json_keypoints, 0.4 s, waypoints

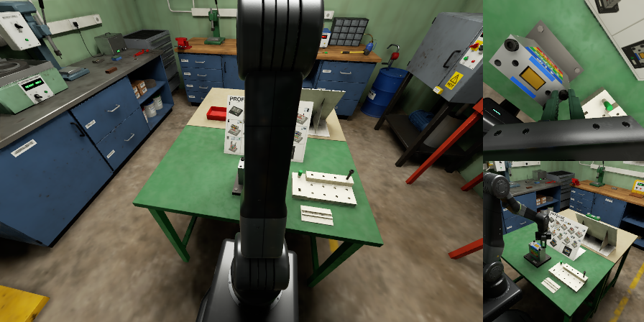R 466 3 1005, -1 -2 -100, 80 -60 1, 16. Base. Camera -88 15 1538, 70 13 -70, 18 -98 0
{"arm": {"points": [466.9, 5.6, 1124.9, 451.7, 14.1, 1004.8, 480.5, -7.5, 1005.0]}, "base": [0.0, 0.0, 0.000]}

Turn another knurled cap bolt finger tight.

{"arm": {"points": [467.0, 5.5, 1124.7, 458.5, 10.3, 1004.6, 473.0, -3.5, 1004.7]}}
